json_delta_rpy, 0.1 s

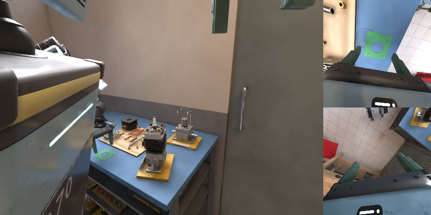R 358 -74 533, 0 0 -100, 0 100 0, 110. L 14 531 52, 0 0 -100, -69 -73 0, 89. Base. Camera 236 -255 489, 12 95 -30, 99 -14 -4

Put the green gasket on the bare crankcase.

{}
